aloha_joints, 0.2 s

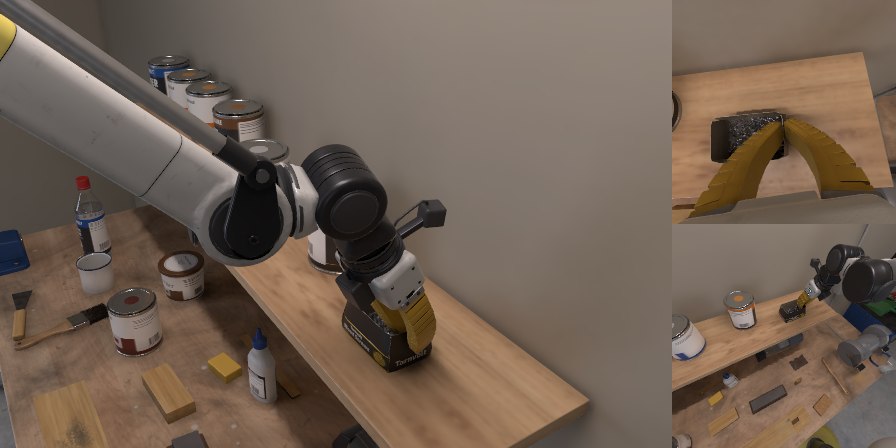R joints 57 39 133 8 65 -18, 441 -566 447, 33 -28 -90, -65 -76 0, 0. Torso joints 508. Camera -170 -613 942, 85 21 -48, 23 -97 0
[0.988, 0.684, 2.321, 0.136, 1.135, -0.317, 0.00, 0.508]

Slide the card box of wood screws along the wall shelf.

[0.990, 0.685, 2.322, 0.139, 1.135, -0.318, 0.00, 0.508]
